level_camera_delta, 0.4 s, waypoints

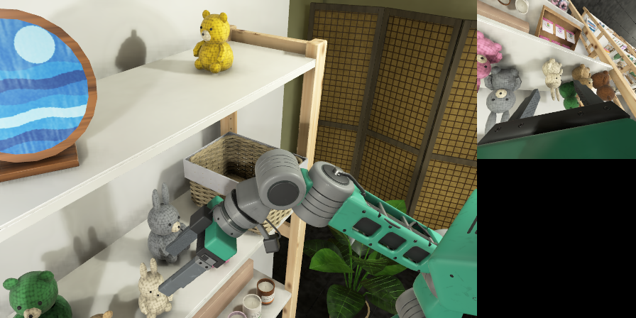R -121 522 490, -70 71 -2, 3 0 -100, 82. Camera 2010, 0 52 86, 100 0 0

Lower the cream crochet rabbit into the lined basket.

R462542505500502500500
